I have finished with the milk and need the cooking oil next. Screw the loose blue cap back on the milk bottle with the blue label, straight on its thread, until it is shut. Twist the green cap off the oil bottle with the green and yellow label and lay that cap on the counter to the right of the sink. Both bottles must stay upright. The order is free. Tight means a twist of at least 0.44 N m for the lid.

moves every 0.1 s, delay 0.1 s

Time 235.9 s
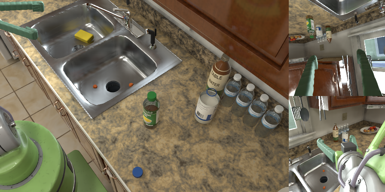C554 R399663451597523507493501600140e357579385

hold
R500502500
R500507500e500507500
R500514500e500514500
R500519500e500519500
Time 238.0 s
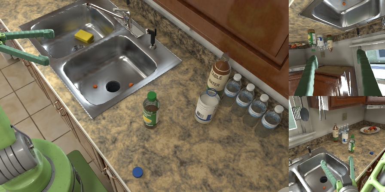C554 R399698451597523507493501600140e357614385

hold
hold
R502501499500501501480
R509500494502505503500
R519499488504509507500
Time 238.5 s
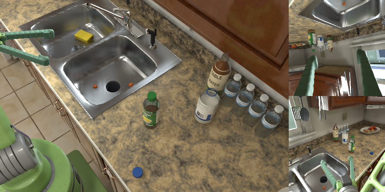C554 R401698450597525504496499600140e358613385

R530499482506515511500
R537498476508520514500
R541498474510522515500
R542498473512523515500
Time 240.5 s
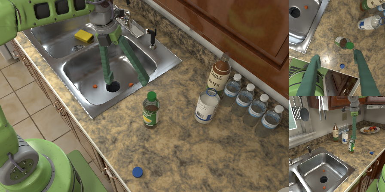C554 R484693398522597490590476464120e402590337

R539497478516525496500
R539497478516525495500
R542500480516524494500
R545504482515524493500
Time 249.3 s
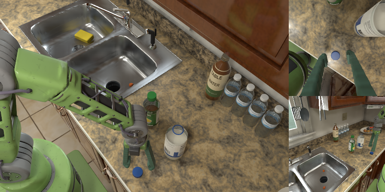C554 R488748341502600501600498497070e422594332

hold
R499500499499499501500
hold
hold
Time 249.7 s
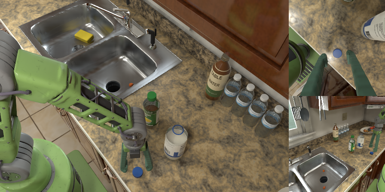C554 R487748340500600500600500505070e423594332

R501509500500500500488
R501519500
R502526500
R502527500
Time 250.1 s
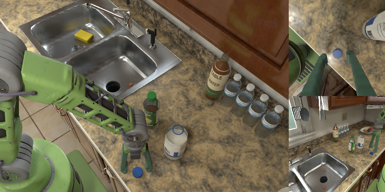C554 R488754340499600500600501505066e430596333

R501522500
R500516500
R500511500
R500509500
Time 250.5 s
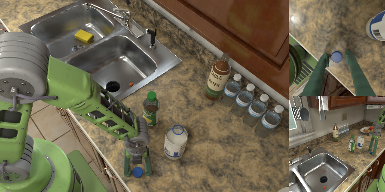C554 R488763340499600500600501505058e437599333

R500505500
R500504500500500500490
R500504500500500500490
R500504500500500500490
hold
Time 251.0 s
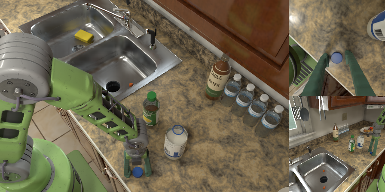C554 R488763340500600500600500505058e437599333

hold
hold
R500505500500500500490
R500505500500500500490
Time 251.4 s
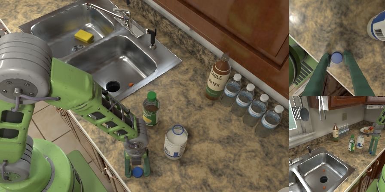C554 R488763340500600500600500505048e437599333

R500505500500500500490
R500505500500500500490
hold
R500505500500500500490
R501505500500500500460
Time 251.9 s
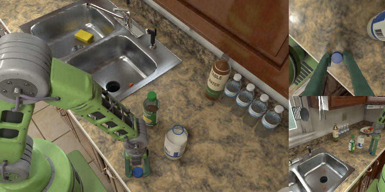C554 R488763340500600500600500505041e436599333

hold
hold
hold
hold
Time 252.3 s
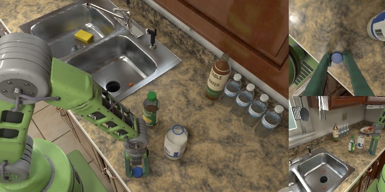C554 R488763340500600500600500505040e437599333

hold
hold
hold
R500495500
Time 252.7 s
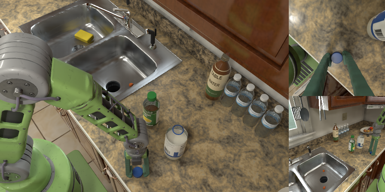C554 R488763340500600500600500505040e437599333

R501483500500498500500
R505469503500492500500
R510460506500484500500
R516457510500476501500
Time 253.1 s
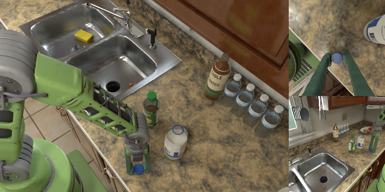C554 R491749342501600500597499523040e427595333

R519456512500471501500
R520456513500469501500
R520456513500469500500
R520456513500468500500
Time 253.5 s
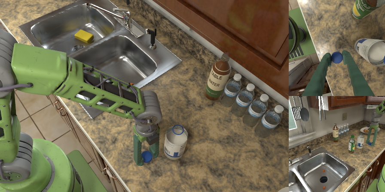C554 R499732347500600500580500560040e421593333

R521456513500468501500
R521457513500469501500
R522459513501469500500
R526466516501471500500
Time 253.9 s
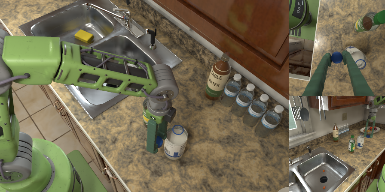C554 R508712352500600500543500590040e420593334

R530476519500475500500
R533490520500481500500
R531498519500486500500
R524501515501491499500
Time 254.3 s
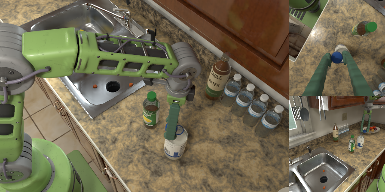C554 R521706360499600499514501599040e432598338

R517502511501494499500
R508501505
hold
hold
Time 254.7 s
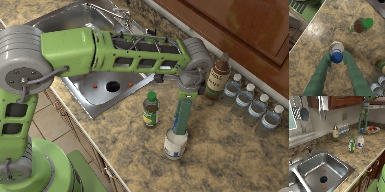C554 R526706363500600500509500600040e436600339

hold
R499506500
R498511500
R499511500
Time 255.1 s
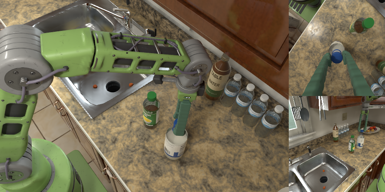C554 R526709363500600500509500600040e436600339

R499509500
R500509500
R500509500
R500509500
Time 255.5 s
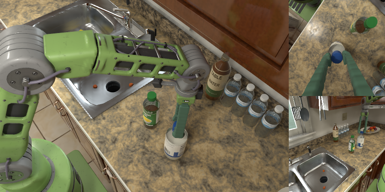C554 R525713363500600500509500600040e437600340

R500508500
hold
hold
R500505500500513500500
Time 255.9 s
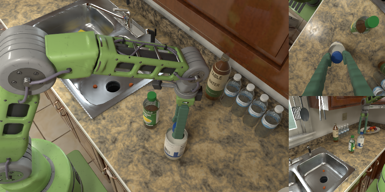C554 R525714363500600500509500600040e437600340

R500505500500528500500
R500505500500541500500
R500505500500550500500
R500505500500553500500
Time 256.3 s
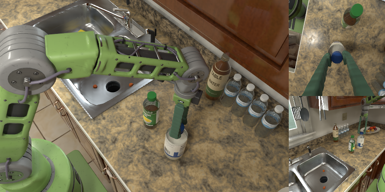C554 R525714363500600500561500579040e437600340

R501505500500554500500
R501505500500554500500
R500505500500554500500
R500505500500554500500
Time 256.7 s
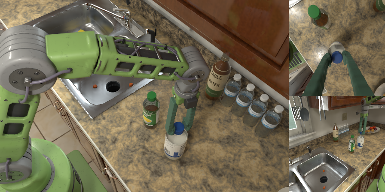C554 R526714363500600500600500500040e437600340

R500505500500554500500
R500504500500554500500
R500504500500554500500
R500504499500554500500
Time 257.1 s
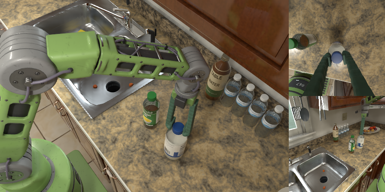C554 R526714363500600500576500435040e437600340

R500504499500554500500
R500504500500554500500
R500504500500555500500
R500504500500555500500
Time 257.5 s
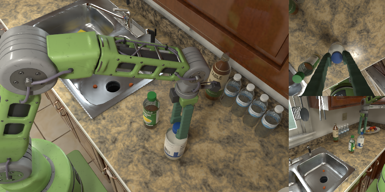C554 R526714363500600500504500400040e438600340

R499504500500554500500
R499503500500554500500
R499503500500552500500
R499503500500545500500
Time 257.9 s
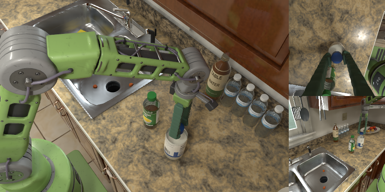C554 R526714363500600500431500428040e438600340

R499503500500535500500
R500502500500520500500
R500501500500507500510
hold
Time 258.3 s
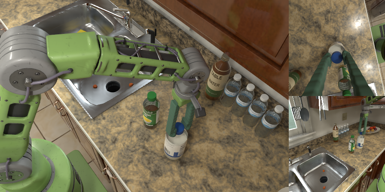C554 R526714363500600500411500454040e437600340

hold
hold
hold
hold
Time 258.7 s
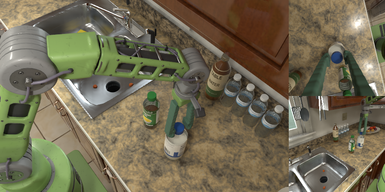C554 R526715363500600500411500454050e437600340

R500498500
R500493500
R500489501
R500488501
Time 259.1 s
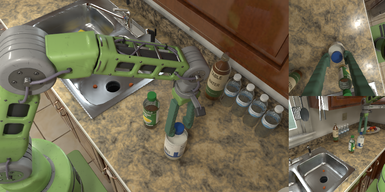C554 R526712363500600500411500454050e437600340

R500490500500500500479
R500494500
hold
hold
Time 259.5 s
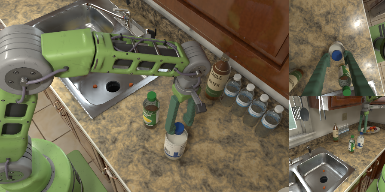C554 R526709363500600500411500454047e436599339

hold
hold
hold
hold
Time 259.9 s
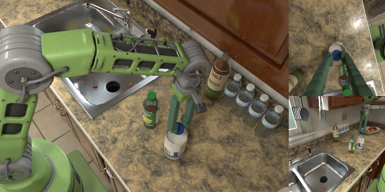C554 R526709363500600500411500454029e436600339

R500501500
R500506500500501500500
R499511500500503501500
R499513500500504501500
R499516500500505501500
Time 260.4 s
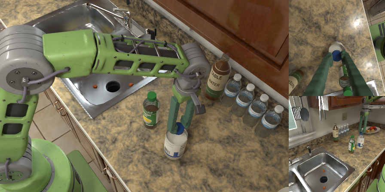C554 R526711363500600500409500458029e437600339

R499517500500510501500
R499518500499515502500
R499519500499517502500
R499520500500517502500
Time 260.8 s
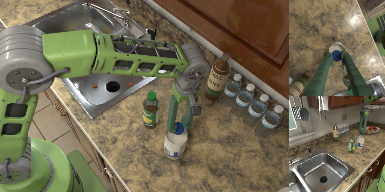C554 R526711363500600500403500475029e437600340

R499521500500515502500
R499522500499513502500
R499522500499512502500
R499522500500511502500
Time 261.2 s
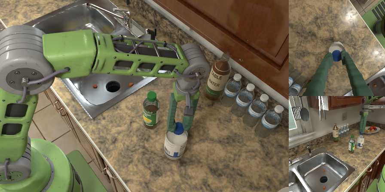C554 R526711363500600500400500493029e437600340

R499522499500511502500
R499522499499510502500
R499522499499509502500
R498522499499508502500
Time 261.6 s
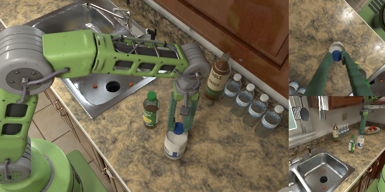C554 R526711363501600500400501505029e437600340

hold
hold
R499511500500503501540
R499501500500501501540
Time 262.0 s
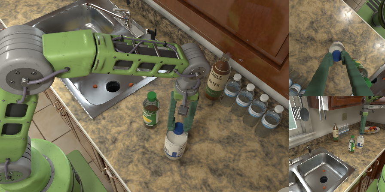C554 R526711363501600500400501508029e436600340

R499494500500494500540
R499491500500484498540
R499495500501471496540
R499502500500461495540
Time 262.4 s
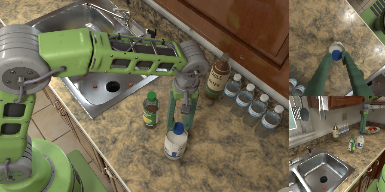C554 R525708363503600501402503483040e433598339

R498506500499456494540
R498506500498454493540
R498506499497454493540
R498506499496455493540
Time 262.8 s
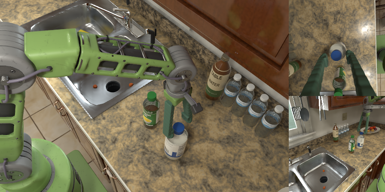C554 R525711363512599503435510424076e427596337

R498507499495455493539
R498508500494456492500
R499516500494461491500
R501524500495468490500
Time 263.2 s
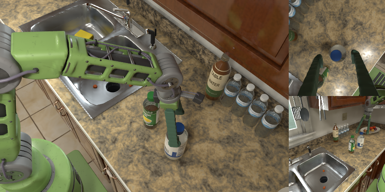C554 R524716363521598505496506400112e422594336

R503532501497478490500
R504536501499487490500
R505536501500492491500
R504535501500495491500
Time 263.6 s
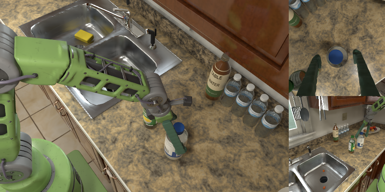C554 R526731363533594509521502402115e424595336

R504528501500496492500
R502520502500497495460
R501510500500499497460
R501503500500500499460
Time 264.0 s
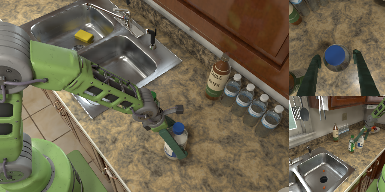C554 R527740364541591511526500403115e428596337

hold
R500500500500500500460
R500500500500500500460
R500500500500500500460
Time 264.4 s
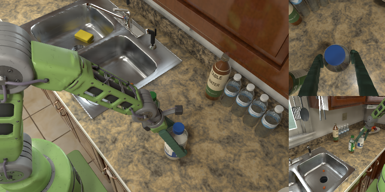C554 R527740363541591511525500403091e428596337

R500500500500500500460
R500500500500500500490
R500500500500500500490
R500500500500500500490
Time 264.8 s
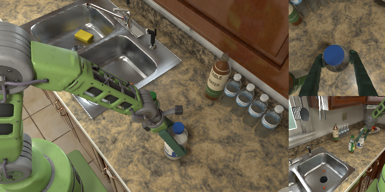C554 R527740363541591511525500403090e428596337

hold
hold
hold
hold
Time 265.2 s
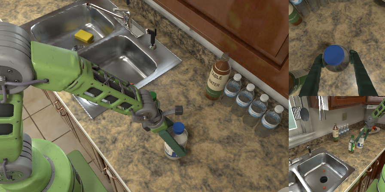C554 R527740363541591511525500403090e428596337

R502491503
R506483508500499500500
R516484519500498500500
R525490529500497499500
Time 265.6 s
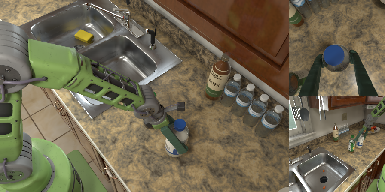C554 R530735367540591511527500404090e428596338

R530496535500496499500
R531497537501495499500
R531497538501495499500
R532498539501496499500
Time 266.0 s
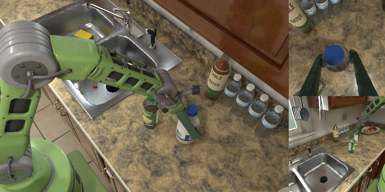C554 R546735385538591513534500406090e439602345

R532498539501495498500
R531498537501495498500
R528498533501496499500
R524498529501497499500
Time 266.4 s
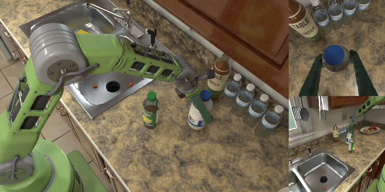C554 R558735399537591515539500408090e450611353

R516502519502497498500
R508506510
R503508504
R501511502500500500520
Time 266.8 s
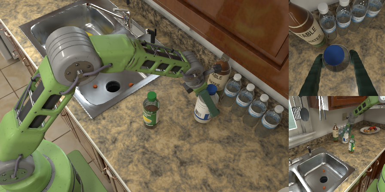C554 R563738405539590518542500409090e455615356

R500507500
R500501499
hold
hold
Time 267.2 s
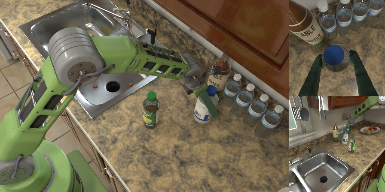C554 R563740406539590518542500409097e456616356

hold
hold
hold
hold
